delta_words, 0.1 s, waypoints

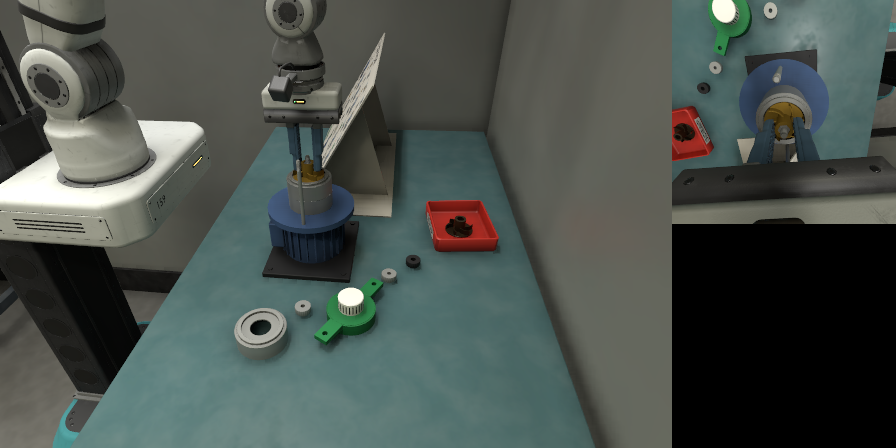R -55 312 622, 0 100 -1, -99 0 14, 22. Base. Camera 491, -2 57 82, 100 3 0

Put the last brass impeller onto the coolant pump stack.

R down 1 open 8 B500500500
